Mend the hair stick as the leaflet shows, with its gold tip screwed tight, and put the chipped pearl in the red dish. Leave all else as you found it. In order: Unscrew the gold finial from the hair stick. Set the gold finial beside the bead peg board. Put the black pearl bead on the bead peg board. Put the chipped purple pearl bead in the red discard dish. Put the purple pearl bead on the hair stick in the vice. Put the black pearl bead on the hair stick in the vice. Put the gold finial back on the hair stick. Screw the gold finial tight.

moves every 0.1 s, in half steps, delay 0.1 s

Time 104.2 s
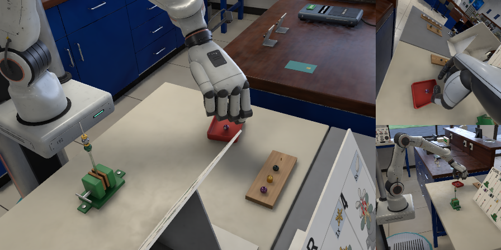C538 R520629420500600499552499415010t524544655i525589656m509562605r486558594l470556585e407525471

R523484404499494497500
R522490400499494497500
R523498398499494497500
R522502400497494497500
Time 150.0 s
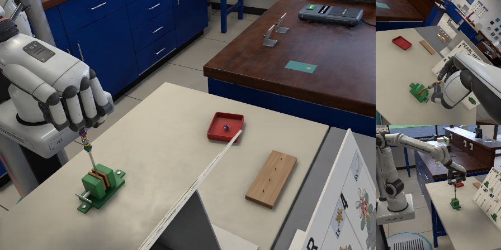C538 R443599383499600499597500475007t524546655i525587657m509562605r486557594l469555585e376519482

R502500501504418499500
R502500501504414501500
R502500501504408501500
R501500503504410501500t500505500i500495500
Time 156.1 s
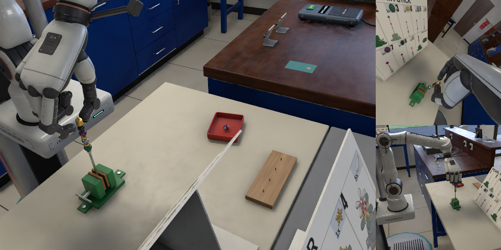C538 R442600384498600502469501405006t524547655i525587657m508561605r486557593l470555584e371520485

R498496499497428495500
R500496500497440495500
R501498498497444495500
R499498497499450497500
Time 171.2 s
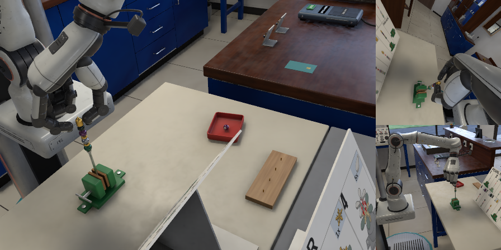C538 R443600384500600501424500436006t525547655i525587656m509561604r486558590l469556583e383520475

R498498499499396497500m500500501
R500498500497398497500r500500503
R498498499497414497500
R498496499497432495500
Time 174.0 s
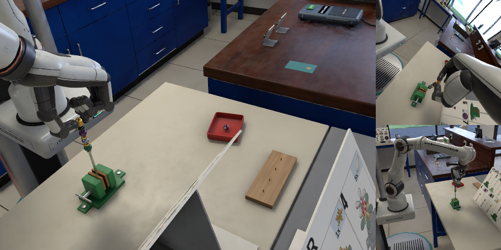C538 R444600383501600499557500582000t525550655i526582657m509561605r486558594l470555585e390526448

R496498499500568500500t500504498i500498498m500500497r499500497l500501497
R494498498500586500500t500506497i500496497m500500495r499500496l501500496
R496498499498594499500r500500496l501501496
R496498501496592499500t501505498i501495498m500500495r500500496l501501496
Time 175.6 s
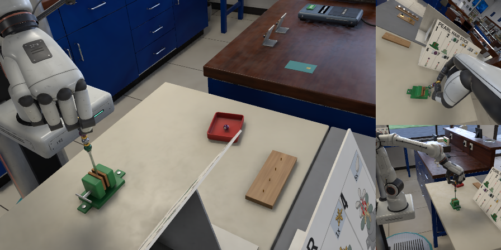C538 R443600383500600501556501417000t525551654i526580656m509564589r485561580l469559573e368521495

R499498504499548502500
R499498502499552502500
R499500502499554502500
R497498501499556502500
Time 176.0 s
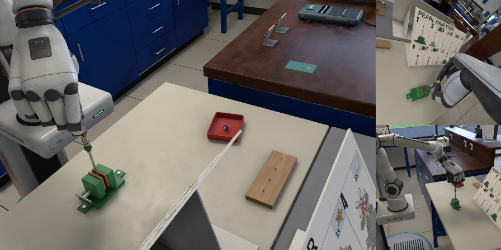C538 R442600383500600500521500402000t525551654i526580656m509564589r485561580l469559573e365521493

R497498501499570502500
R499498502501586503500
R499498502501598503500
R499500502501602503500
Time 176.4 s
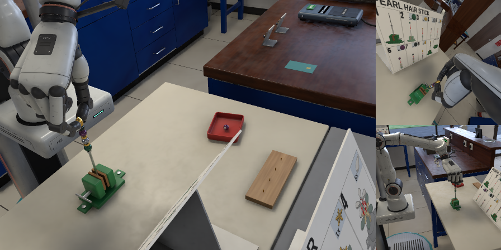C538 R442600384501600499469500405000t525551654i526580656m509564589r485561580l469559573e371520485

R501500503501606503500
R501500503504604501500
R502500501506594502500
R500500500506576502500t500507497i500495498m500500499
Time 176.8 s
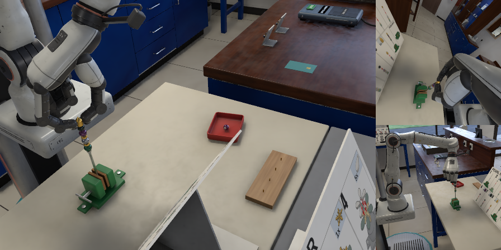C538 R443600384501600498411500454000t525550655i526579656m509564589r485561580l469559573e389521469

R500500500504548501500
R498500499504520501500
R497500501
R497498501503500499500
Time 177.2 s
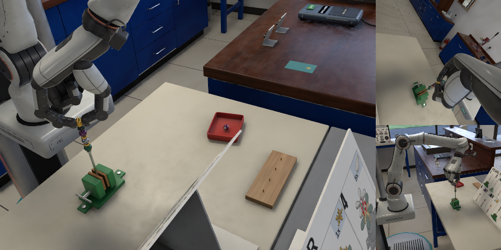C538 R443600384499600499400499491000t523550654i526579656m509564589r485561580l469559573e399524461

hold
Ri501496498
Rt501503499i501498499
Rt500499500i500500501
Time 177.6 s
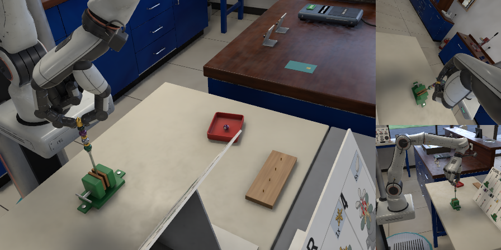C538 R443600384500600500400500491000t523550654i526579656m509564589r485561580l469559573e399524460

Ri500501500
Rt500498500i499502500
Rt500498499i499503499
Rt500497500i499503500
Rt500497500i500503500
Rt501499500i500504500m500499505r500498503l500499502
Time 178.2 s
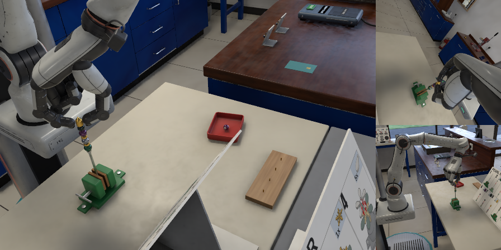C538 R443600384500600500400500491005t523547654i525583656m509564589r485561580l469559573e399524460

Rt501501500m500499508r501495505l500499505
Rm500499508r500498509l501498504
R497500501500484500500m500500509r500499506l501498507
R498500499500458500500m500500508r500499505l501498506
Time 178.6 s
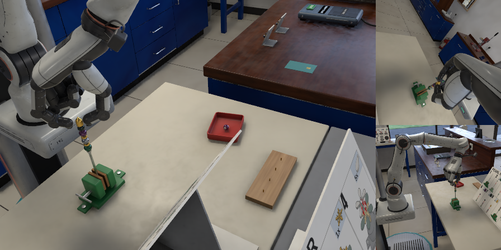C538 R443600384500600500400500491007t524546654i525587656m509563596r486557585l469558577e399524460

R496498501500430500500m500498505r500500503l501499506
R494496500501410498500m500500503r500500503l501500503
R496496501501400498500m500500502r500500503l501500502
R496498499499396497500r500500503
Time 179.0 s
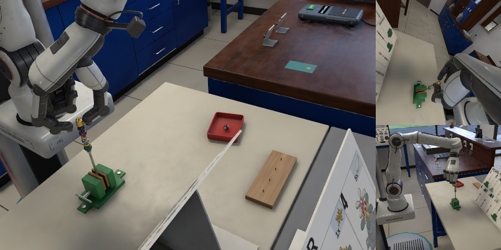C538 R443600384499600501416500446006t524547655i526587657m509561604r486557591l470556584e389521470

R498498499499396497500
R498496499499400497500r500501501
R498496499497412495500
R498498499497428495500
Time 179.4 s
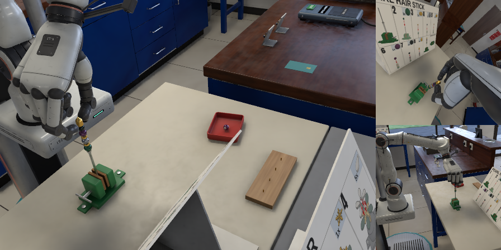C538 R442600384498600502477501403006t524547655i526587657m509562605r486557594l470556585e371520485

R499498497497438495500
R501498498497444495500
R499496497499448497500
R499498497499452497500
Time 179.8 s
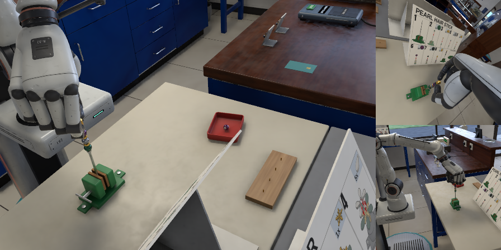C538 R443600383499600501527501404006t524547655i526587657m509562605r486557594l470556585e366521493

R499498497499454497500
R499498497499454497500
R499498497501452496500
R501498498501452496500
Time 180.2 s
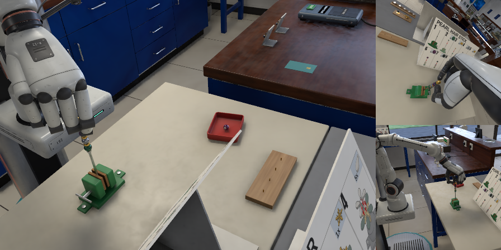C538 R443600383499600500559501419006t524547655i526587657m509562605r486557594l470556585e368521494

R501500498501452498500
R501500498501450498500
R501498498501448498500
R503498499503442499500
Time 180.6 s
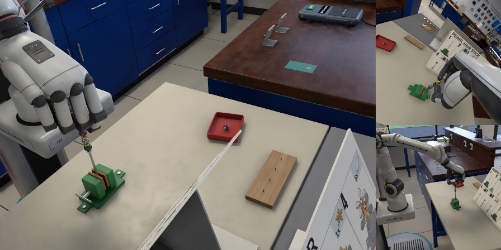C538 R443600383499600499585501447006t524547655i526587657m509562605r486557594l470556585e372520490

R503500499503436499500
R501502498503432499500
R502500501503424499500
R502500501504416499500
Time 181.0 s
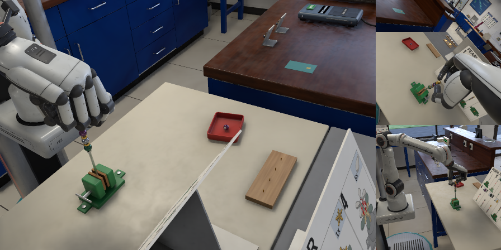C538 R444600383500600498600500491006t524547655i526587657m509562605r486557594l470556585e377519478

R502500501504410501500
R502500501504408501500
R504500501506414502500t500505500i500495500
R502502501506424502500
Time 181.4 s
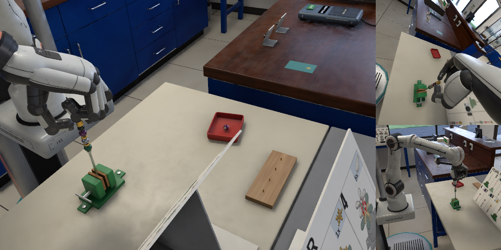C538 R444599383501600498584501554006t524547655i526587657m509562605r486557594l470556585e384522459

R501502503506448502500i500495500
R501500503503476503500t500498500i500495500
R499500502503508503500t500499500i500499500
R498500499501540503500t501502498i501498498m500500499r500500498l500500498
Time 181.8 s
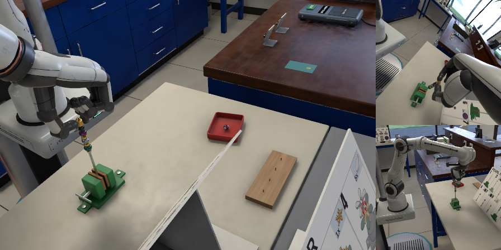C538 R445600383501600499557500582000t524550655i526582657m509562605r486557594l470556585e390526448

R496498499500566500500t501505498i501497497m500499495r500500496l500500496
R496498501500582500500t501505498i501495497r500500496l501500496
R494496500498590499500t501505498m500500495r500500496l501501496
R496496501497590497500m500500495r500500496l501501496
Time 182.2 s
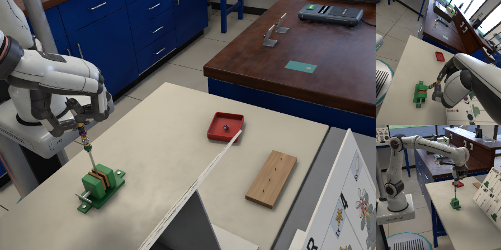C538 R444600383499600501587501550000t524551654i526581656m509561601r486557590l470556581e385522457

R496496501497590497500r500500496
R496496501496582499500m500500496r500501496l500501497
R495496503494572498500t501505498m500500496r500501496l500501497
R495496503494568498500
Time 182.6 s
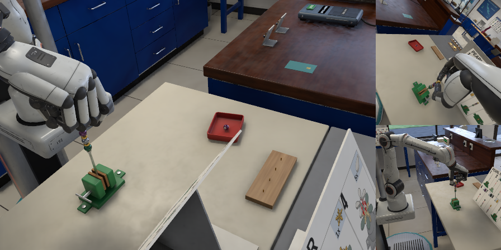C538 R444600382499600502599501488000t524551654i526581656m509561596r486557586l470557577e378519476

R497496501496562499500i501495498m500501496r499501496l500501497
R497498501496554501500
R497498501496550501500
R497498503497550501500m500502498r500502499l500501499
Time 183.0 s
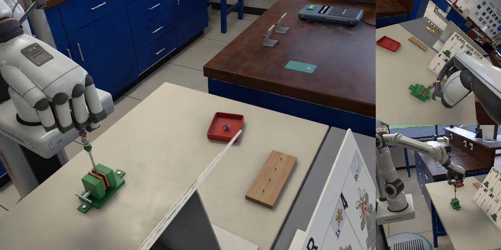C538 R443600382500600501583501445000t525551654i526581656m509562591r486558581l469559573e372520489

R497498501497548501500
R497498501497548501500
R499498504498548499500i500495498r499502499
R499498502497548501500
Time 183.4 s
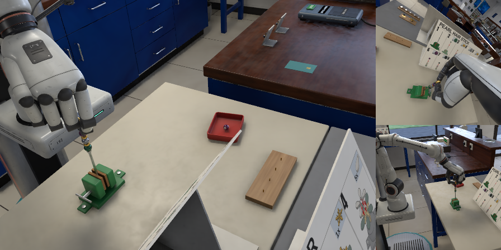C538 R443600383500600501557501418000t525551654i526581656m509564589r486560580l469560573e368521494

R499498502497548501500
R499498502499550502500
R497498501499554502500
R497498501499556502500
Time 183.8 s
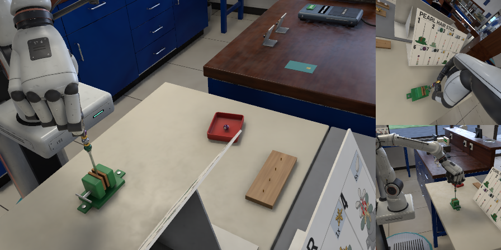C538 R443600383501600501524500403000t525551654i526581656m509564589r485561580l469560572e365521494

R499498502499566502500
R499498502501582504500
R499498502501596504500
R499498502501602503500
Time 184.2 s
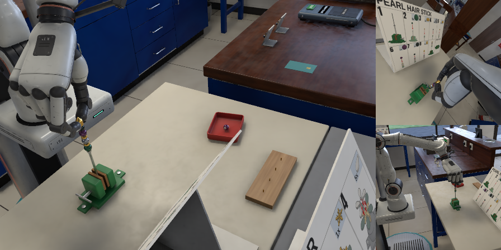C538 R442600384501600500473500404000t525551654i526580656m509564589r485561580l469560572e370520485

R499498502501604503500
R502498501501606503500
R502498501503596503500
R500498500503578503500
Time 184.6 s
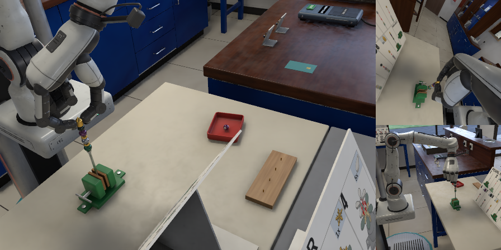C538 R443600384501600499413501451000t525550654i526580656m509564589r485561580l469560572e389521470

R500498500503554503500
R498498499502526501500
R498498499502508501500
Rt501507497i501495498
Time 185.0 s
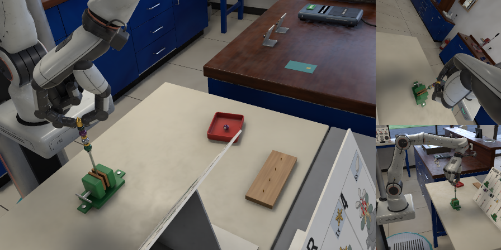C538 R443600385500600499400500491000t524551654i526580656m509564589r485561580l469560572e398524461

hold
Rt500504499i500497499
Rt501500500i500499500
Rt500499500i500501500
Rt500498500i500502500
Rt500498499i500502499
Rt501497499i500503499
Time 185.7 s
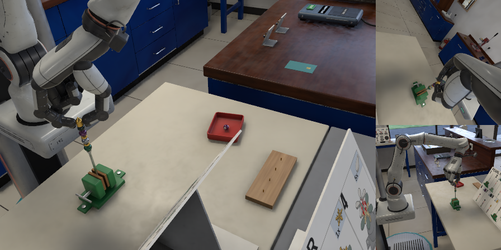C538 R443600385499600500400499491003t524548655i526582657m509564589r485561580l469560572e399524460

hold
Rt500499500i499503500m500499504r500499502l500499502
Rm500499508r500500505l501497507
Rt500501501i500502501m500499508r500498505l501498505
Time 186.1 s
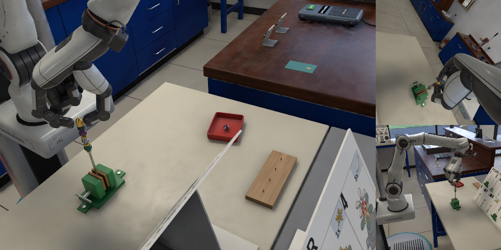C538 R443600384500600500400500491007t525546654i525585656m509564591r485560581l468559574e399524460

R498500499501488498500m499500509r500497509l501498507
R496500499501464498500m499501505l501499506
R496498501500438500500m500500503r500501505
R496496501498414499500m500500503r500500503
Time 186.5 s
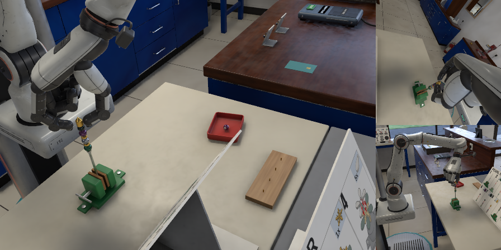C538 R443600384500600501404500473007t525547655i526587657m509563601r485557591l469556582e397523463

R496496501499400497500r500500502l501500502
R496496501499396497500m500500503
R496498499499396497500m500499502r500499501
R498498499499400497500m500499502
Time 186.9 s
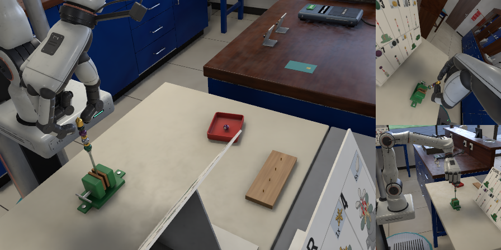C538 R442600384499600501448501415006t525547655i526587657m509563604r486558593l470556585e380519477

R498498499497408497500
R498496499497424495500
R499496497499440496500
R499498497499444497500
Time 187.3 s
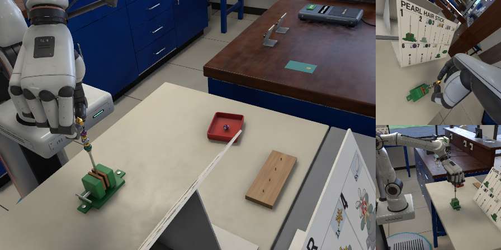C538 R442600383499600501509502400006t525547655i526587657m509562605r486557594l470556585e367520490

R499498497497446497500
R498498499497450495500
R499498497499454496500
R499498497501456498500
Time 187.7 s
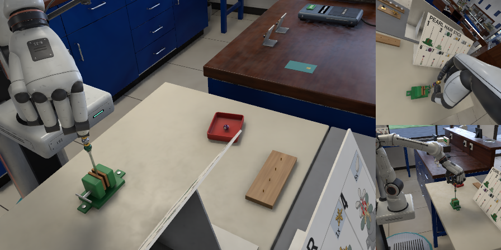C538 R443600383499600500547501412006t525547655i526587657m509562605r486557594l470556585e366521495

R501498498501454498500
R501498498501452498500
R501500498501452498500
R501500498501450496500
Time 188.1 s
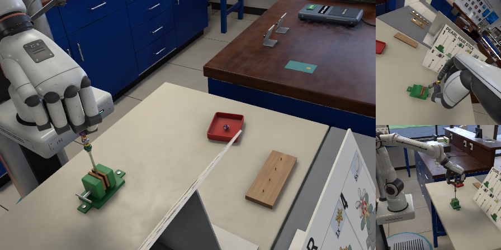C538 R443600383498600500575501434006t525547655i526587657m509562605r486557594l470556585e370521493

R501498498501450496500
R501498498503444499500
R503500499503436499500
R503500499503432499500
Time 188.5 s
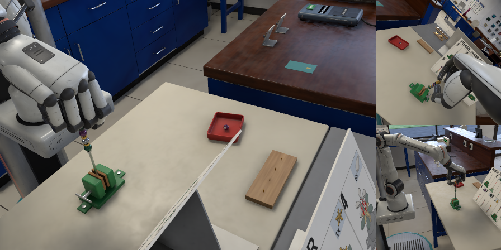C538 R443600383499600499595500469006t525547655i526587657m509562605r486557594l470556585e374520486

R502500501503426499500
R502500501504420499500
R502500501504414501500
R502502501504408501500
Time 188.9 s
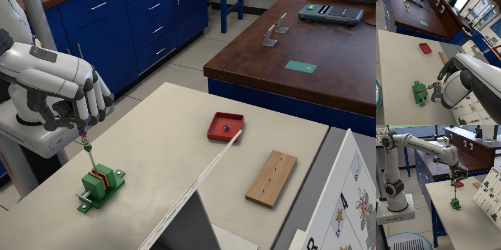C538 R444600383500600498594500534006t525547655i526587657m509562605r486557594l470556585e382521464

R503500503504410501500t500505500i500495500
R501500503506422502500
R501500503505444504500i500495500
R502502501503472503500t500498500i501495500
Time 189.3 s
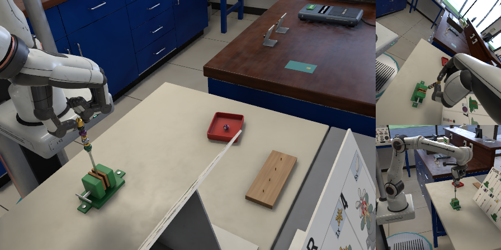C538 R444600383501600499563500577000t525551655i526583657m509562605r486557594l470556585e388524452

R501500503503502503500t500499499i500498499
R497500501504532501500t500502498i500497498m500500498r500501498l500500498
R496500499502560501500t500506497i500497497m500499495r500500496l501500496
R496498499500580500500t501506498i501496498r500500496
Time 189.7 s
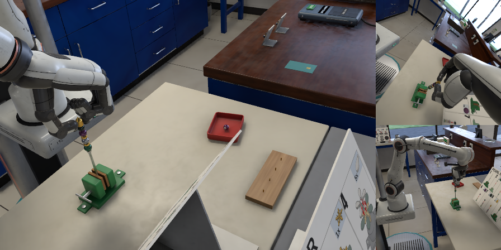C538 R444600383500600501570500571000t524550654i526581656m509562604r486557592l470556584e389525450

R496498501498590499500t501506498i501495498m500500495r500500496l501501496
R496496501496590499500m500500495r500500496l501501496
R496496501496590499500r500501496
R496498501496582499500m500500496r500501496l500501497
